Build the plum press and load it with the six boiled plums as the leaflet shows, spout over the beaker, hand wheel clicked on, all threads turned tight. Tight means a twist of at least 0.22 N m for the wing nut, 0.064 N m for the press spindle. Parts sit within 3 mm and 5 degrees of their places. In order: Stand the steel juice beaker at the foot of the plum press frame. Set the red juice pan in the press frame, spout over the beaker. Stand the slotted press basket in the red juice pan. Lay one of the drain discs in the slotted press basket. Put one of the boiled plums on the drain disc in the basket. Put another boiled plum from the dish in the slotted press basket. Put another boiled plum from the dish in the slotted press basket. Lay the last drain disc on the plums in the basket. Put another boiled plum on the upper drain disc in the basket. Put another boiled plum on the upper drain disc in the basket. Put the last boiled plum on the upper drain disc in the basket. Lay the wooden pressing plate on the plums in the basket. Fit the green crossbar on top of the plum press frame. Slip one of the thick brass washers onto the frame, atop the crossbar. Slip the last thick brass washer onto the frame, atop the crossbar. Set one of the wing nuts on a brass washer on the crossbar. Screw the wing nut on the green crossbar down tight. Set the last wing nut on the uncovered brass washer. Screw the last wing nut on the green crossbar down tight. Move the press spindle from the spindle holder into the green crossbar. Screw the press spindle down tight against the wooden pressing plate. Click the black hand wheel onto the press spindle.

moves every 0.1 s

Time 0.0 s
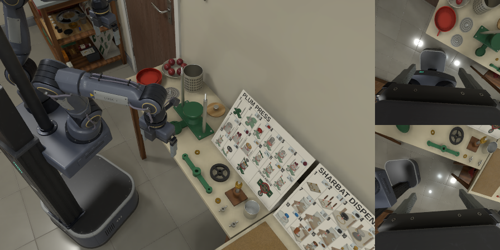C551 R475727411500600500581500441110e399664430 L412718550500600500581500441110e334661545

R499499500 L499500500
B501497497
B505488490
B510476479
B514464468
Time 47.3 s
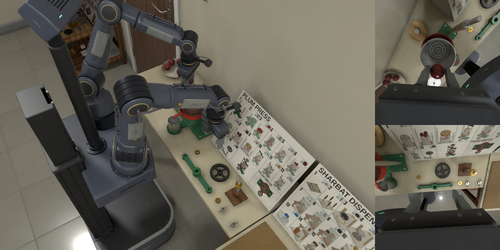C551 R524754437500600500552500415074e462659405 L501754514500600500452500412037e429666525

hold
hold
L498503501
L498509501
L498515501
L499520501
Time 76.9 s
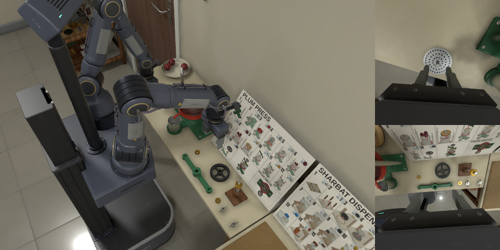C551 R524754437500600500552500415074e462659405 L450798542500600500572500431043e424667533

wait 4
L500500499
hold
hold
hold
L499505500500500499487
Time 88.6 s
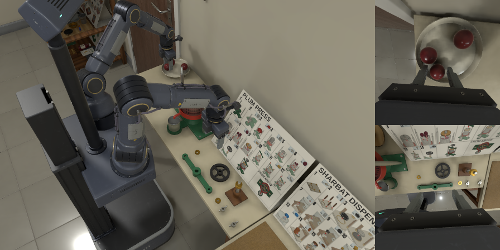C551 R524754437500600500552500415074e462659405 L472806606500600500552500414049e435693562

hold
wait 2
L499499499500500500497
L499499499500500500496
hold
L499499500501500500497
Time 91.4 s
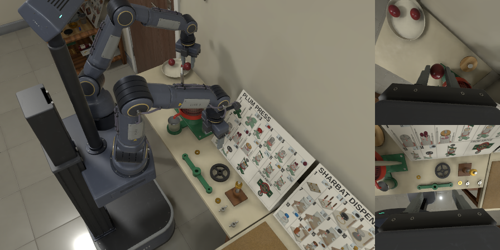C551 R524754437500600500552500415074e462659405 L501763557500600500590500457037e437671526

L517477454500487500500e504495472
L513480451500487500497e502495470
L509483447500487500500
L505486446500486500500
L499490446500487500509
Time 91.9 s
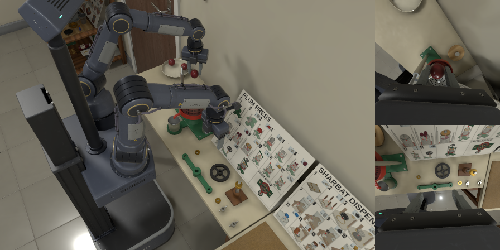C551 R524754437500600500552500415074e462659405 L508753531500600501598500479037e437668512

L496493446499487499497
L494497451499488499500
L494499457500489500509
L496503469500492500509
L497505481499495500500
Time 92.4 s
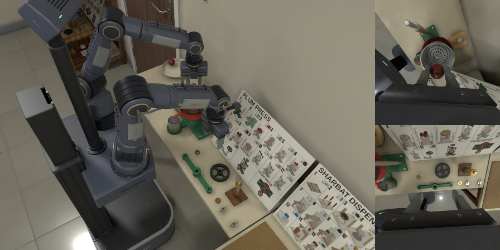C551 R524754437500600500552500415074e462659405 L506752507500600501600500499037e433666500

L498505492499497500497
L498503497500499500496
L499501499500500500509
hold
L499499501500500500497
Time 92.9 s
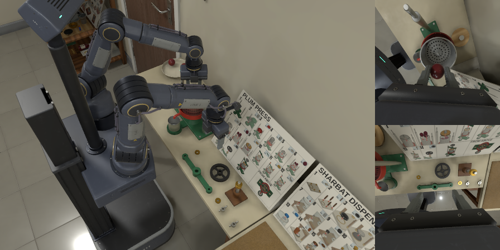C551 R524754437500600500552500415074e462659405 L506754505500600500600500502036e433666499

hold
hold
L498500500500500500509
L498500500500500500497
hold
L499499500500500499496
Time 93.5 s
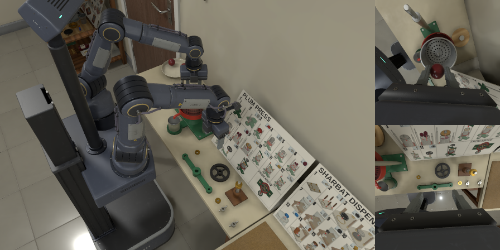C551 R524754437500600500552500415074e462659405 L506754505500600500600500502037e433666499

L499499500500500499509
hold
L499501501500500500497
L499505502500500500509
L499512503500500500509
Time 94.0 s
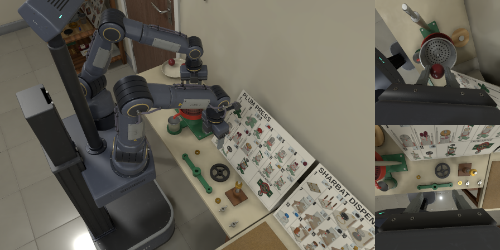C551 R524754437500600500552500415074e462659405 L506755506500600500600500502037e433667499

L499518502
L498523500
L499525500
L499524500
L499519501
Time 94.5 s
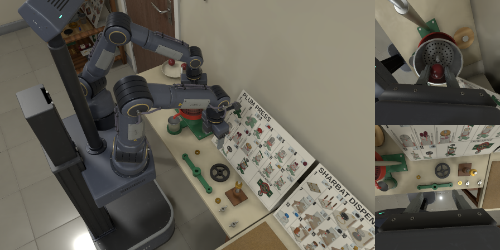C551 R524754437500600500552500415074e462659405 L506768506500600500600500502037e438669498

L498512500
L498507500
L499503500
hold
hold
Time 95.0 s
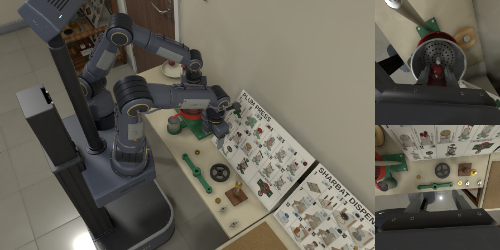C551 R524754437500600500552500415074e462659405 L506771506500600500600500502037e440670498

L499500501500500500510
L499500501500500500506
hold
hold
L498494500
L498484500
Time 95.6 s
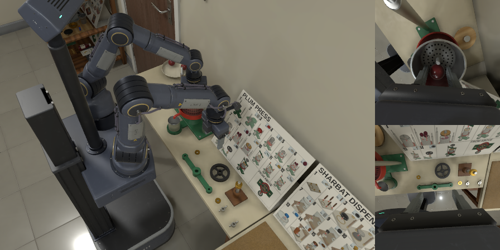C551 R524754437500600500552500415074e462659405 L506770506500600500600500502043e440670498

L499474500
L499468500
L499470502
L499477505500502500500
L500487514500504500500
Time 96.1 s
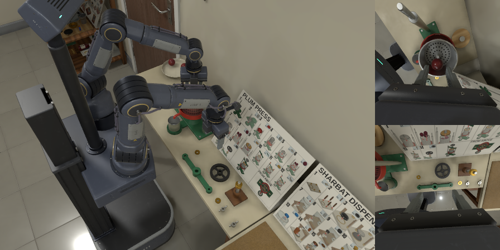C551 R524754437500600500552500415074e462659405 L506757507500600500600500501043e434667500

L502493527500507500500
L504499540500510500500
L505503548500513500500
L504506554500515500500
L504508554500515500500
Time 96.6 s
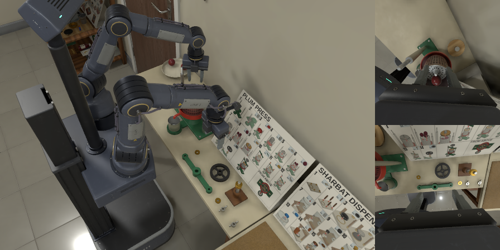C551 R524754437500600500552500415074e462659405 L509757527500600500598500482043e437669510

L502510554500515500500
L500513554500514500500
L496516551500514499500
L492520550500514499500
L488522549501515500500
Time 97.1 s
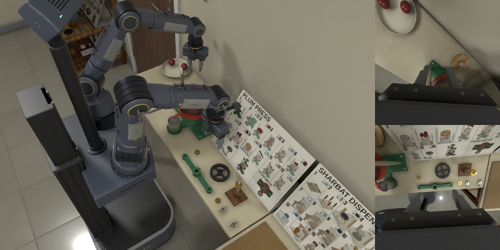C551 R524754437500600500552500415074e462659405 L508765554500600500590500457043e442674526

L487523547501514500500e505512524
L486523546500514499500e504513525
L485524547500514500500
L485523547500514500500
L485523548501515500500
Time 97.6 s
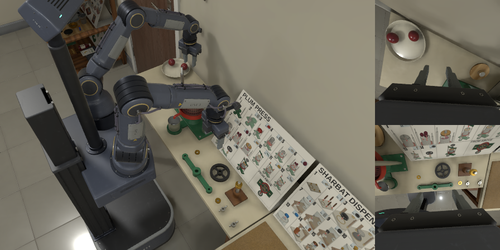C551 R524754437500600500552500415074e462659405 L502777579500600500576500435043e444682540

L485524546501515499500
L486526545500515499500
L487526541500513500500
L488526536501512500500
L490523527501510500500
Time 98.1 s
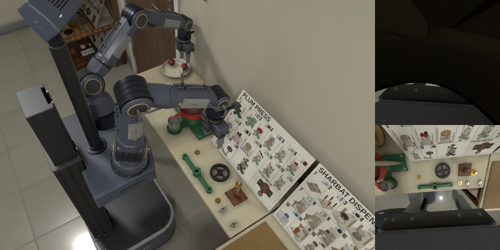C551 R524754437500600500552500415074e462659405 L495791601500600500558500418043e444694555

L494517516500507500500
L497511507500504500500
L499507502
hold
hold
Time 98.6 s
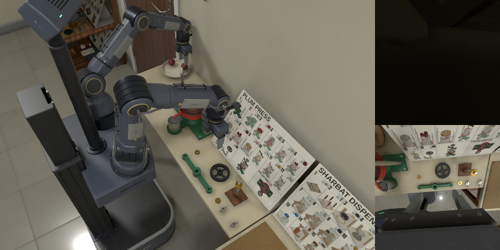C551 R524754437500600500552500415074e462659405 L494797605500600500552500415043e444698558

hold
hold
L499506499500501500506
L499512498
L499518498500500500500
L500519499
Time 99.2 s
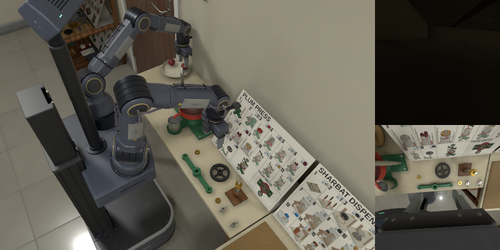C551 R524754437500600500552500415074e462659405 L494800605500600500551500414049e445700559

L500515500
L499509500
L499504500
hold
hold
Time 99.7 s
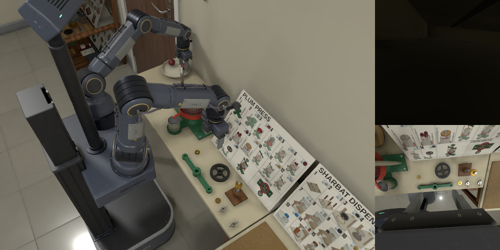C551 R524754437500600500552500415074e462659405 L494806605500600500552500414049e447703560

hold
L499499499500500500497
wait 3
L499499500500500499497
hold
L499499500500500500497
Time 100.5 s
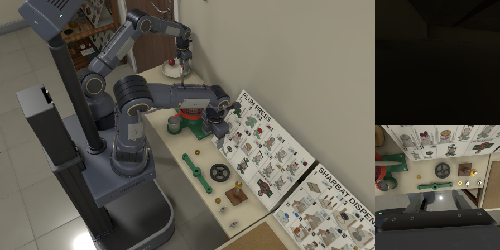C551 R524754437500600500552500415074e462659405 L493806605500600500552499414043e446703560

hold
L500499499501500500497
hold
L499493499500500500500
L499484499
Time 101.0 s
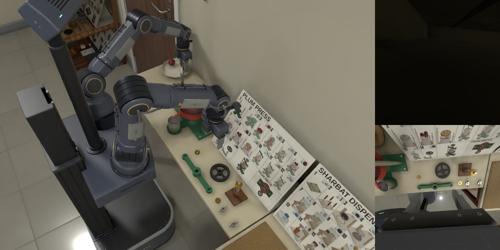C551 R524754437500600500552500415074e462659405 L494805605500600500552500414038e446702560

L501472492
L503463480
L506458468
L507459461
L508463458
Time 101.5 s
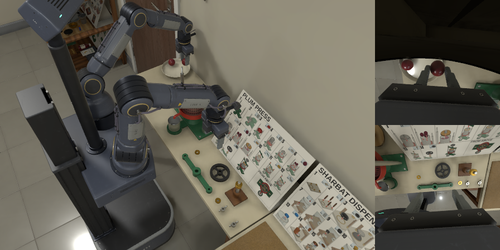C551 R524754437500600500552500415074e462659405 L496788594500600500552500414038e443689551

L508465455
L508466454
L508466453
L508467452
L509468452
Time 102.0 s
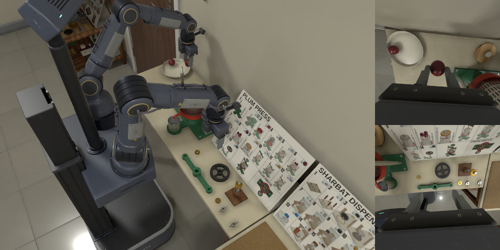C551 R524754437500600500552500415074e462659405 L501770570500600500552500414038e438676537

L509470452
L508473451
L508476449
L508479447
L509482446
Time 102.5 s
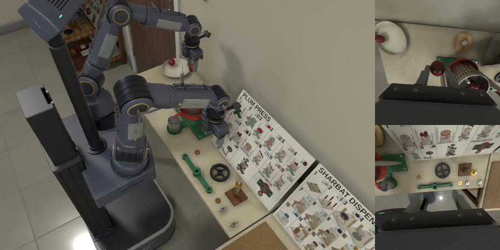C551 R524754437500600500552500415074e462659405 L505757544500600500552500414038e434669526

L509485446e502495475
L509489447
L508493450
L507497459
L504501473
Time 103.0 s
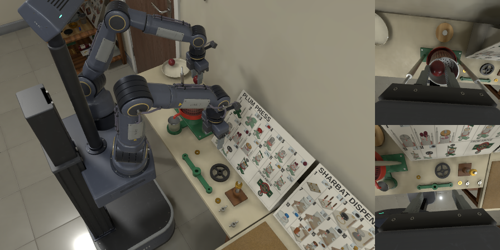C551 R524754437500600500552500415074e462659405 L510752518500600500552501414038e436668514

L502504485
L500504493
L499503498
hold
hold
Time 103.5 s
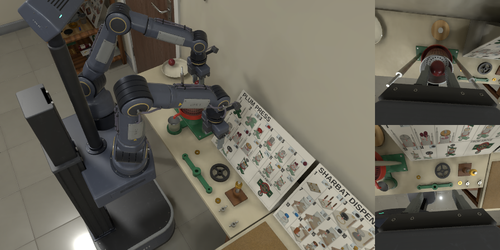C551 R524754437500600500552500415074e462659405 L511754514500600500552500414038e437668512

hold
hold
hold
L498499501
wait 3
L500504501
L500509502
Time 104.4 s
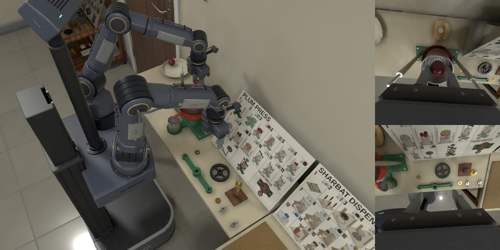C551 R524754437500600500552500415074e462659405 L511755514500600500552500414038e437668513

L500516501
L499521500
L499525500
L499526500
L499522500
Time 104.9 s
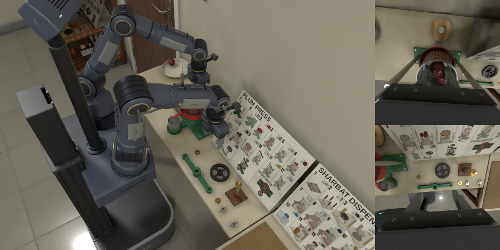C551 R524754437500600500552500415074e462659405 L511766515500600500552500414038e441671513

L498516500
L498509500
L499504500
hold
L499500500
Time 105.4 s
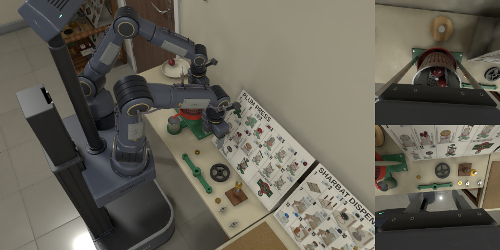C551 R524754437500600500552500415074e462659405 L511771514500600500552500414038e443673513

hold
hold
L499499500500500500505
hold
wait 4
L499494501
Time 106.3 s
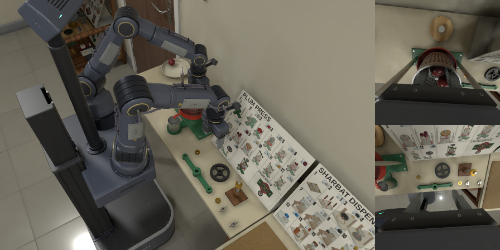C551 R524754437500600500552500415074e462659405 L511771514500600500552500414043e443673512

L499484501
L499473500
L498467500
L498469502
L497476505
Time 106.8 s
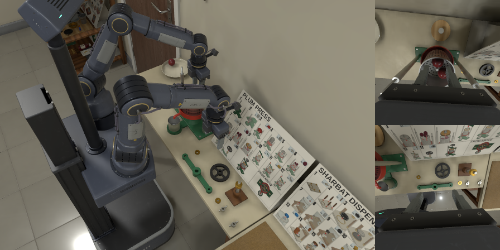C551 R524754437500600500552500415074e462659405 L511758515500600500552500414043e439669513

L495486513500501500500
L492492527500504500500
L488499540500507500500
L486504549500511500500
L485507553500514500500
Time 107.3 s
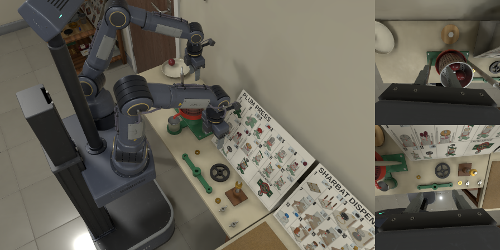C551 R524754437500600500552500415074e462659405 L507756530500600500543500410043e434668521

L485509554500516500500
L484511554500516500500
L484512553500515500500
L483515552501515500500
L483519549501515500500
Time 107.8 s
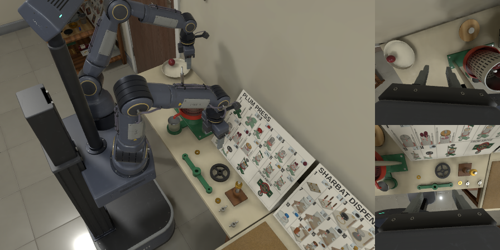C551 R524754437500600500552500415074e462659405 L499763560500600500514500401043e432671534

L482522548501516500500e500511522
L481524548500516500500e501512523
L481524548500515499500
L481524547500515499500
L481525546501515500500
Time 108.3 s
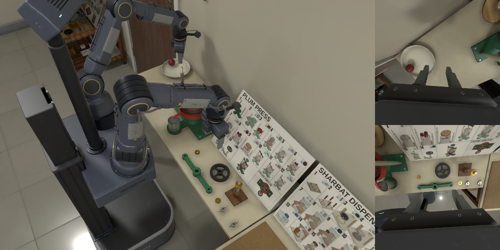C551 R524754437500600500552500415074e462659405 L490776585500600499487499401043e431677547

L480525547501516500500
L480525547501516500500
L480526547500515500500
L482527543500514500500
L483526539500514500500
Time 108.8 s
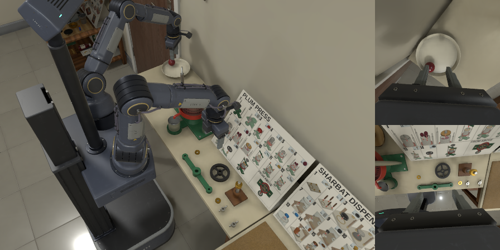C551 R524754437500600500552500415074e462659405 L480789608500600499461499408043e431689562

L487522529501511499500
L491517518501507499500
L496511510501504500500
L499506504
L499503501
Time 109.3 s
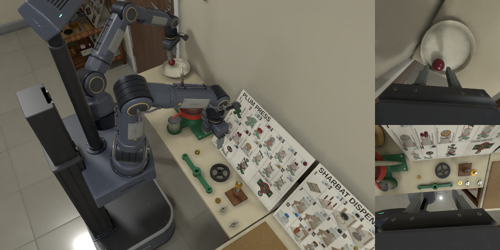C551 R524754437500600500552500415074e462659405 L477797616500600500452500412043e430696568

hold
hold
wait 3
L500499498
hold
hold
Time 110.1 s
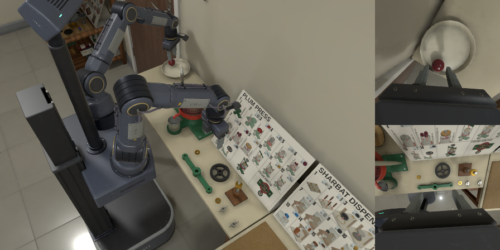C551 R524754437500600500552500415074e462659405 L477797615500600500452500412043e431696568

hold
L500502498500500500506
L500507497
L500512497
L499515498
L499515499
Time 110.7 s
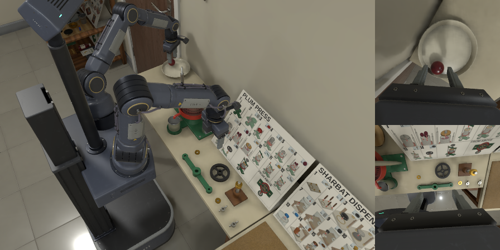C551 R524754437500600500552500415074e462659405 L478801615500600500452500412049e432698568

L499512500
L500508499
L500505499
hold
L499500500
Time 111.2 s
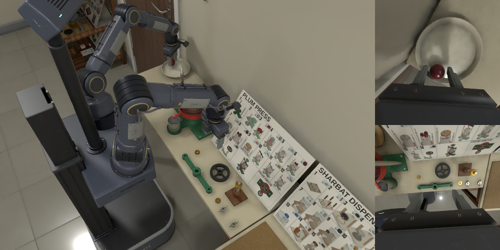C551 R524754437500600500552500415074e462659405 L478806615500600500452500412049e433701569

hold
hold
L499499499500500499497
L499499499500500499496
hold
